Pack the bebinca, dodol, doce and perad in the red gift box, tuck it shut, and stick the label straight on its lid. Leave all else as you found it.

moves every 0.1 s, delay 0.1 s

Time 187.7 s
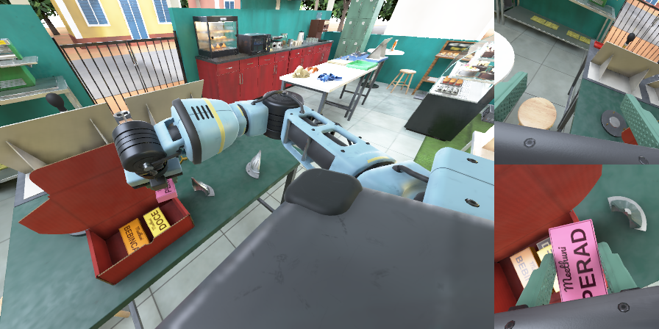C543 R433597325472588537584504554049e514548342 L353523218431533564564487576110e397558127 E455543

R450521470506488503500
R451525471506489502500
R456525474506492502500
R473515484504496502500
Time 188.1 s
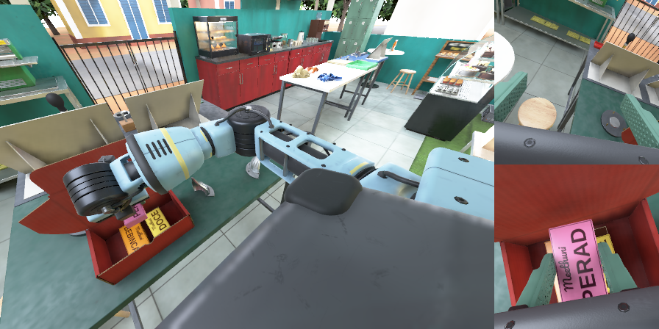C543 R412607312463584539573501568049e496554330 L353523218431533564564487576110e397559127 E455543

R491505495
hold
R501500502500500500500
hold
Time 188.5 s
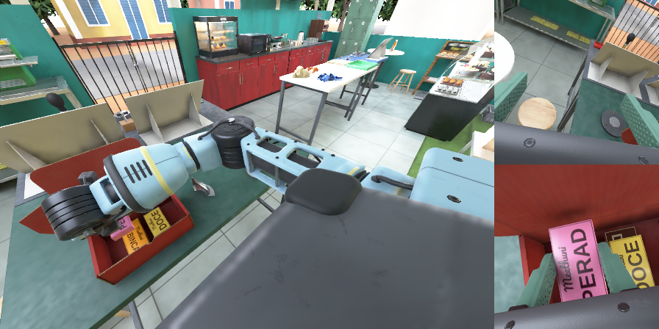C543 R407610309460583540572500570049e494555328 L353523218431533564564487576110e397559127 E455543

R500502500
R500516500499500499500
R501532500498500498500
R501538500497501498500
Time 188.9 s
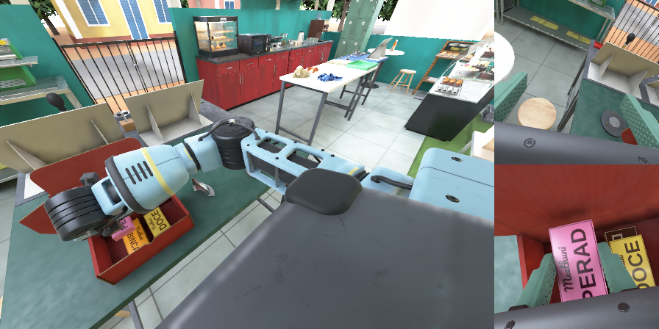C543 R407613309461583540571500570049e494557328 L353523218431533564564487576110e397559127 E455543

R500535500498501498500
R500526500
R500517499
R500508500
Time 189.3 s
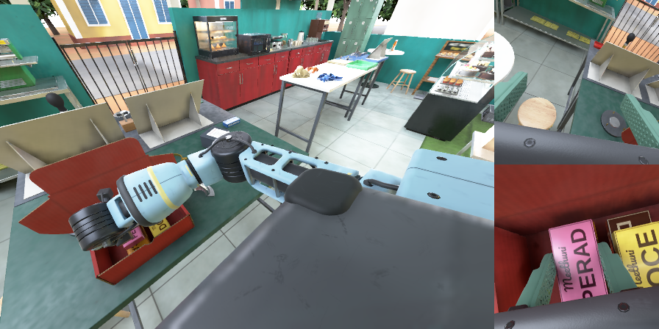C543 R407628309464585538572500569049e494565325 L353523218431533564564487576110e397559127 E455543

R500503500499500500512
Re499497501
hold
R500499500
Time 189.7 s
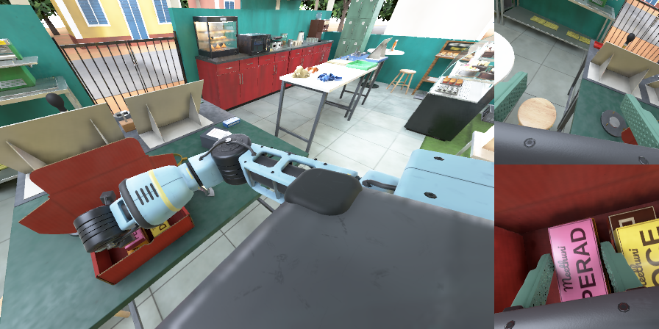C543 R407630308464586537572500569061e493565325 L353523218431533564564487576110e397558127 E455543

hold
hold
hold
E502500
E517500
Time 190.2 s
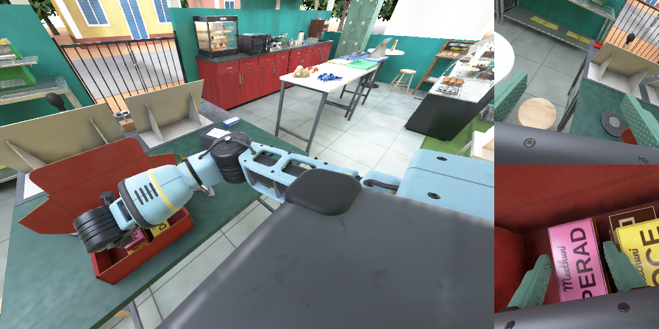C543 R407629308464586537572500569061e494565325 L353523218431533564564487576110e397558127 E455543

E545500
E579500
E609500
E628500
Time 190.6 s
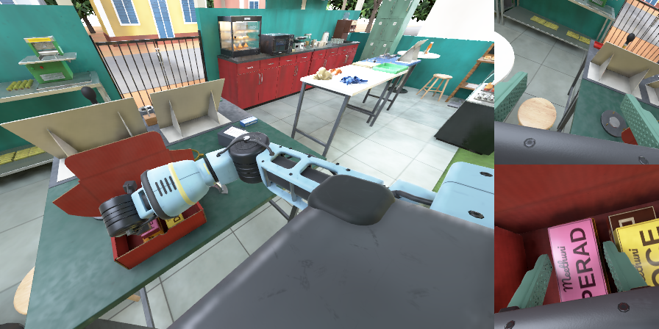C543 R427629326473586544585500552061e514565324 L354523249446533577579487560110e378558151 E468543

E632499
E620499
E594500
E559500
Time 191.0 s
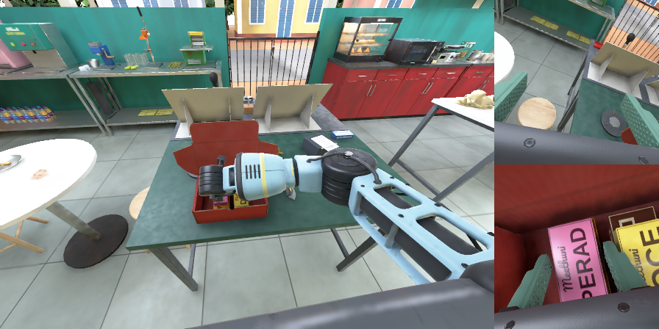C542 R488629351500586552600500500061e562565303 L386523323494533594599487510110e356558227 E499542

hold
hold
hold
hold
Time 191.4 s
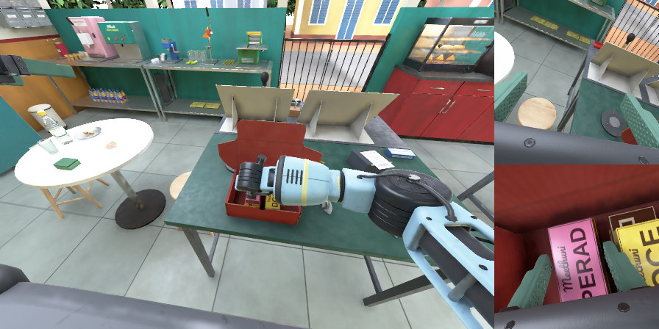C543 R506629351507586551599500486061e572565294 L401523339508533594599487496110e357558248 E507542

hold
hold
R500493500 L518513507498499481489
R500486500 L535526513495497463478
R500483500 L537528514492498465500
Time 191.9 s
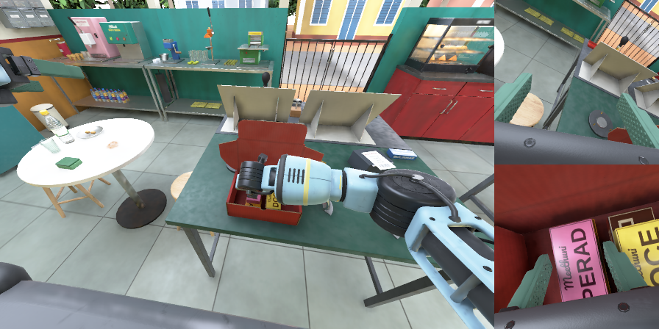C542 R507626351507586551599500485061e573563294 L409528342516533593592461498088e357559249 E508542

R500483500 L533524512490499474500
R500482500 L525520510489499480489e494446486
R500482500 L518515507490499486500e497426479
R500483499500500500495 L516512505491500490489e504432486
